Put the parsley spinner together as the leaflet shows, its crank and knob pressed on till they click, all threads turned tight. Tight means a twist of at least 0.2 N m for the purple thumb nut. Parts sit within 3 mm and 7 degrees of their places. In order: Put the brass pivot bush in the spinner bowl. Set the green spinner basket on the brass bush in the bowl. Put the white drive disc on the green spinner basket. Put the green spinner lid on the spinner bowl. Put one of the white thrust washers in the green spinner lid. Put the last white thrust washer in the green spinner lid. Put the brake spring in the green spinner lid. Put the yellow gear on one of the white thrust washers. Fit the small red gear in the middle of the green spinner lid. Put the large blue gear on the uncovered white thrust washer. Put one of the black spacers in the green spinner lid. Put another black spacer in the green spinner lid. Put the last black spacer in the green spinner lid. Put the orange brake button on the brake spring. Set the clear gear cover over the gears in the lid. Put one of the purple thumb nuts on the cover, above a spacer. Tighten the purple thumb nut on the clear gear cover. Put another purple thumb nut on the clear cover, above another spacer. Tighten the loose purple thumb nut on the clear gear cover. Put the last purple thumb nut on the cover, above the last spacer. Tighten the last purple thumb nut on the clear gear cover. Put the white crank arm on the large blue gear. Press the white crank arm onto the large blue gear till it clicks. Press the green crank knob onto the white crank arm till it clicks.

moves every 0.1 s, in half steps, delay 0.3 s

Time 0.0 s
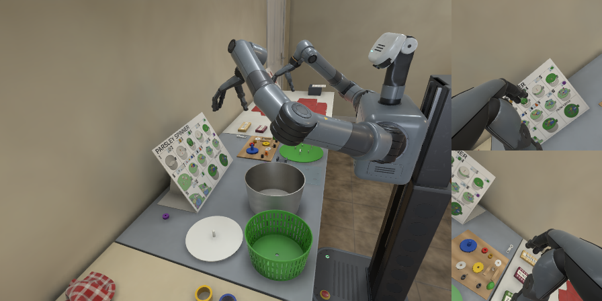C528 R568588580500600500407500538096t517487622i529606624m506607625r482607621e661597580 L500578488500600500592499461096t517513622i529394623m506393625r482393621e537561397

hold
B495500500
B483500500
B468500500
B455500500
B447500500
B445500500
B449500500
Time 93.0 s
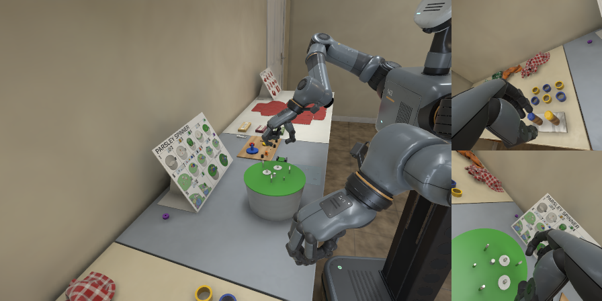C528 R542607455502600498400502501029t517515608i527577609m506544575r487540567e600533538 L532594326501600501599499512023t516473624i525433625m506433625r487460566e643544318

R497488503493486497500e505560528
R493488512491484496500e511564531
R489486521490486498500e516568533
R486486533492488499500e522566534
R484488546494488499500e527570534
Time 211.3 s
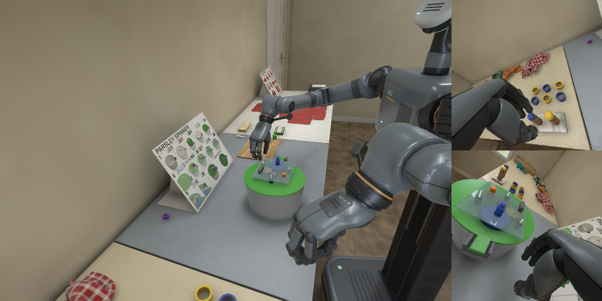C528 R530634484499600499438499422037t516520624i526574625m506573625r487540567e618594553 L532594326501600501599499512023t516473624i525433625m506433625r487460566e643544318

R505550528503474499500
R504538521503480499500
R503524512500488500500
hold
R501500503
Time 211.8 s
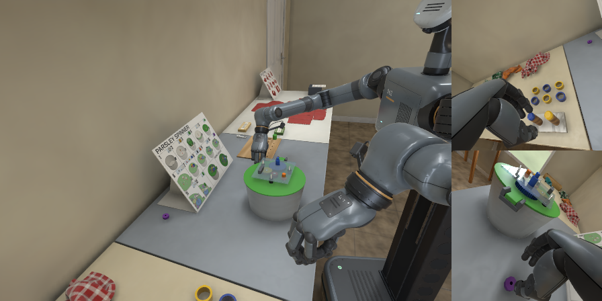C528 R531650494500600500462500408037t516520624i526574625m506573625r487540567e619597552 L532594326501600501599499512023t516473624i525433625m506433625r487460566e643544318

hold
hold
hold
R500518500
R500534500502498501500
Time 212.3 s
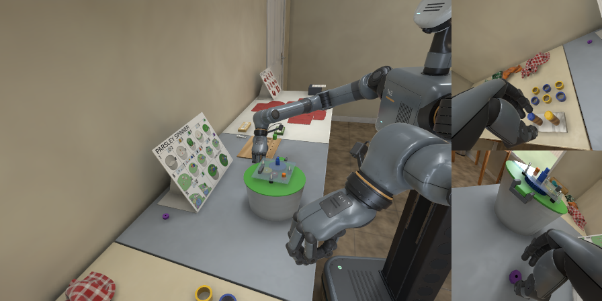C528 R532654496500600500469500405037t516520624i526574625m506573625r487540567e618598551 L532594326501600501599499512023t516473624i525433625m506433625r487460566e643544318

R502534501
R500522500
R500518500
R500516500
R500510500
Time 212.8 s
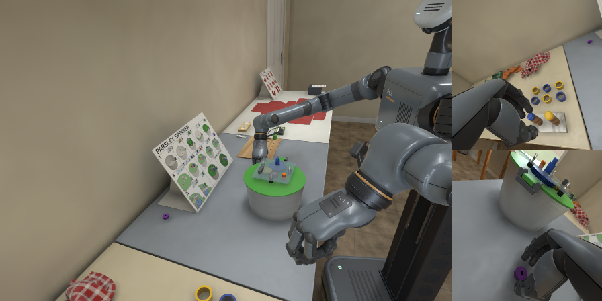C528 R532659496500600501470501405037t516520624i526574625m506573625r487540567e618600550 L532594326501600501599499512023t516473624i525433625m506433625r487460566e643544318

hold
hold
Rt500505500i500495500m500495500
hold
Rt500505500i500495500m500495500
Rt500504500i500495500m500495500
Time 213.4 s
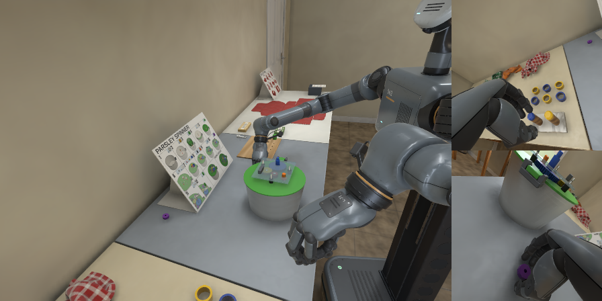C528 R532662496500600501470501405037t516520624i526573625m506573625r487540567e618601549 L532594326501600501599499512023t516473624i525433625m506433625r487460566e643544318

Rt500504500i500495500m500495500
Rt500504500i499495500m500495500
Rt500504500i499494500m500495500
Rt500499500i499494500m500499500
Rt501507498i500497499m500497498r500500499
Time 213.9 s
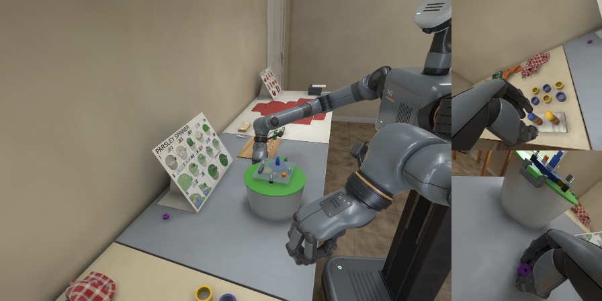C528 R532662496500600501470501405021t516527624i525565625m506565625r487540567e618601549 L532594326501600501599499512023t516473624i525433625m506433625r487460566e643544318

Rt502516496i500495498m500494497r500500497
Rt502516496
Ri500494498r500500497
Ri499493497m500493497r500500497
Rr500500497
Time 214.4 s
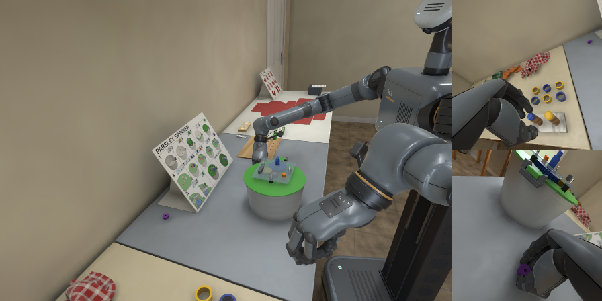C528 R532662496500600501470501405017t517529623i525563625m506563624r487540565e618601549 L532594326501600501599499512023t516473624i525433625m506433625r487460566e643544318

Rt501514496i499493498r500500497
hold
Rm500493498r500501497
R501488498e499490506
R501466498e498482510
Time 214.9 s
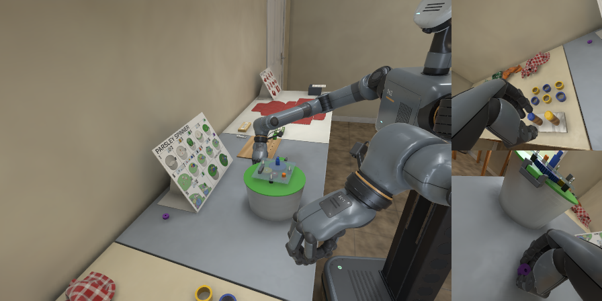C528 R532663496500600501470501405017t517529623i525563624m506562624r487540561e618601549 L532594326501600501599499512023t516473624i525433625m506433625r487460566e643544318

R500442491500496500500t502515496i499492498m500492497r500501498e493476510
R499424478500490500500
R500412465500486500500t502516495r500501499
R500406461500484500500
R499402458500484500500t502517495i499491497m500491496
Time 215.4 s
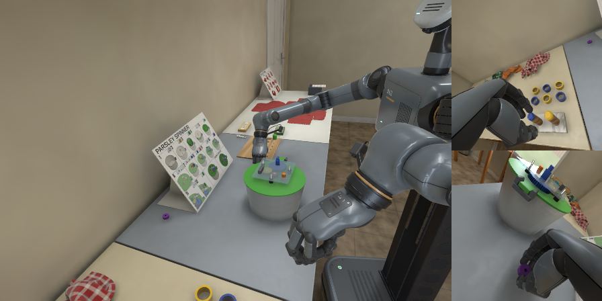C528 R532656496500600501471501404017t516529623i525563625m506563625r487542557e618598551 L532594326501600501599499512023t516473624i525433625m506433625r487460566e643544318

R500402454499482497500t502519494i499490497m500490496
R500408445501478498500
R499418432500472500500
R500436421500468500500t503519494
R498456414500464500500
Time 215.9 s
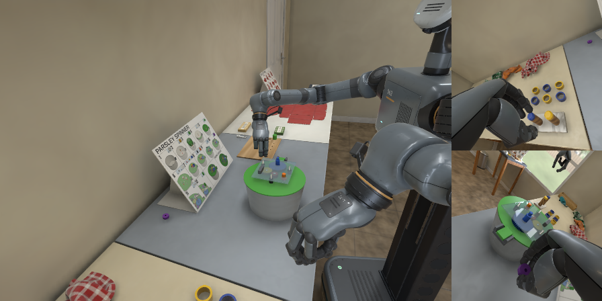C528 R531630485500600501485501401016t516530623i525563625m506563625r486543556e610590549 L532594326501600501599499512023t516473624i525433625m506433625r487460566e643544318

R498476410501464498500
R499494408501464498500
R498504410500464500500
R498508410499462502500e457484420
R500510415499464502500
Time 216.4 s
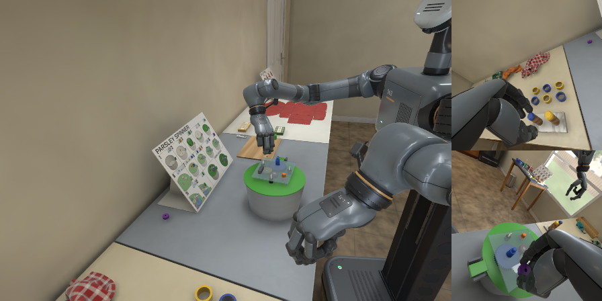C528 R531615461500600501519501402016t516530623i525563625m506563625r486543556e594585535 L532594326501600501599499512023t516473624i525433625m506433625r487460566e643544318

R501510424500470500500
R500508435500474500500
R499506452500480500500
R500504470500488500500
R501502487
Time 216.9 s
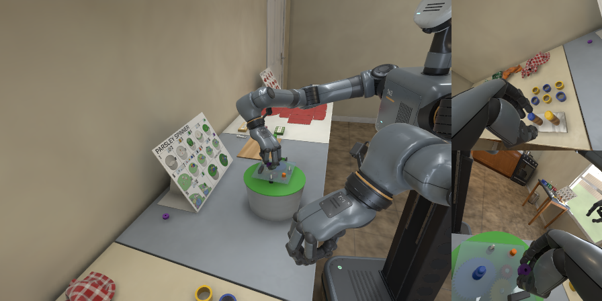C528 R531617440499600501548502412016t516530623i525563625m506563625r486543556e584581513 L532594326501600501599499512023t516473624i525433625m506433625r487460566e643544318

R501500498499500502500
hold
hold
hold
R500508500
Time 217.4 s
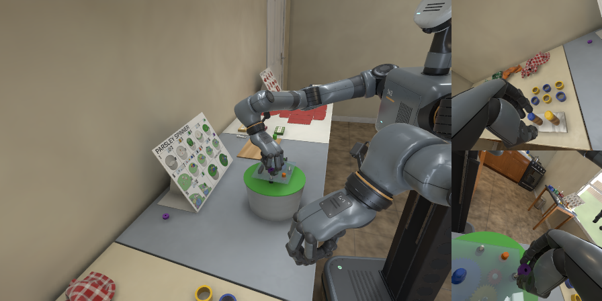C528 R531618432499600501556502417016t516530623i525563625m506563625r486543556e582580505 L532594326501600501599499512023t516473624i525433625m506433625r487460566e643544318

R501514503
R501514503498498499500
R502510501
R502508501500500500500
R500508500
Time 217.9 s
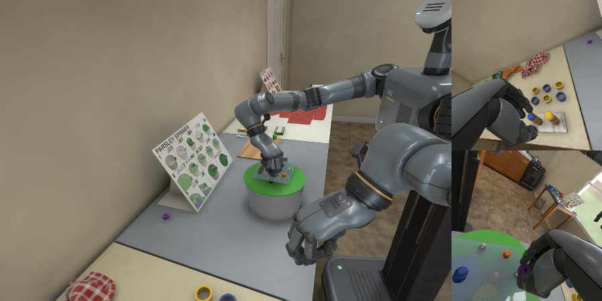C528 R531620432499600501556502417016t516530623i525563625m506563625r486543556e582580505 L532594326501600501599499512023t516473624i525433625m506433625r487460566e643544318

hold
hold
hold
R500502500
R500506500
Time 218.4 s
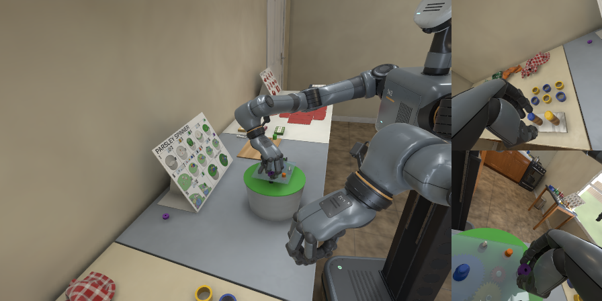C528 R531622432499600501556501417016t516530623i525563625m506563625r486543556e582582505 L532594326501600501599499512023t516473624i525433625m506433625r487460566e643544318

R500508500
R500508500498504499500
R502504501498524499500
R502502501500548500500
R500502500500570500500e521522566
R499502502500584500500
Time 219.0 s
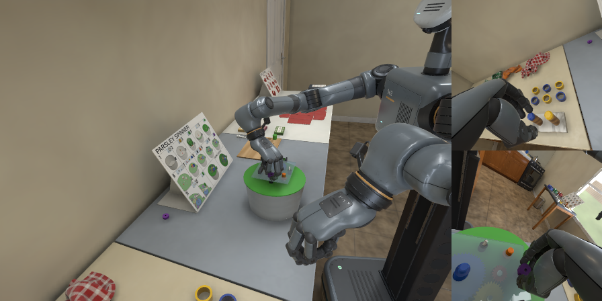C528 R531623432499600501556501417016t516530623i525563625m506562625r486543556e582582505 L532594326501600501599499512023t516473624i525433625m506433625r487460566e643544318

R499502502500586500500
R500502500500584500500
R500502500499580502500
R500502500499578502500
R500502500500580500500
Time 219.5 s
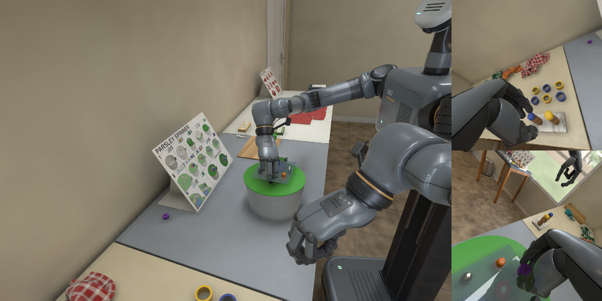C528 R531623432500600501487501401016t516530623i525563625m506562625r486543556e588588521 L532594326501600501599499512023t516473624i525433625m506433625r487460566e643544318

R500502500500582500500
R500502500500588500500
R500502500500594500500
R500502500502598501500
R500502500502600501500
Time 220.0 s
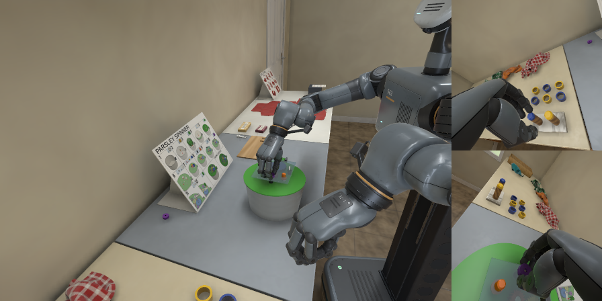C528 R531623432501600500428500430016t516530623i525563625m506562625r486543556e592593526 L532594326501600501599499512023t516473624i525433625m506433625r487460566e643544318

R500502500502602501500
R500502500502598501500
R503500499503576499500e483488434
R503500499503552499500t503514496i499492497m500493497e479470463
R500500500503526499500t501505499i500497499m500497499
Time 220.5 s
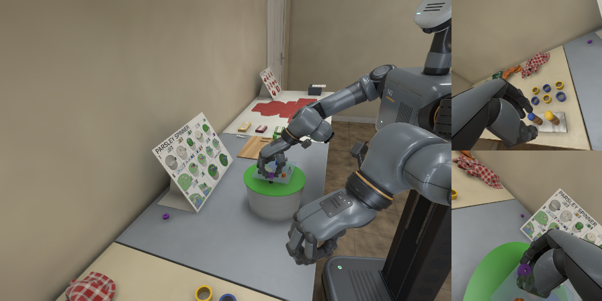C528 R531623432500600499403500523016t516530623i525562625m506562625r486543556e590599510 L532594326501600501599499512023t516473624i525433625m506433625r487460566e643544318

Rt500499500i500501500m500501500
R502500501500500500500t500499500i500502500m500501500
Rt500499500i500502500m500502500
Rt500498500i500502500m500502500
Rt500495500i501506500m500506500r500499502
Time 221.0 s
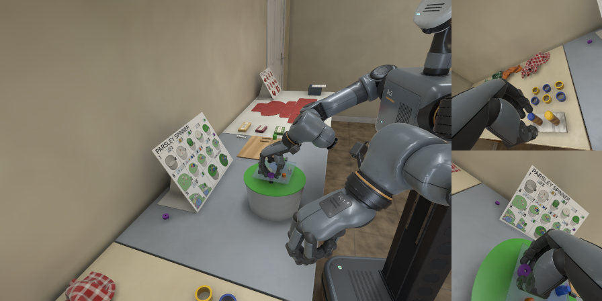C528 R531623432500600500416500554019t516528623i525564625m506564625r486543556e587596500 L532594326501600501599499512023t516473624i525433625m506433625r487460566e643544318

Rt501495500i501506500m500506500r500499505
Rt501498500i500504500m500504500r500499505
Ri500501500m500501500r500499506
Ri500499500r500499505
Rr500499504
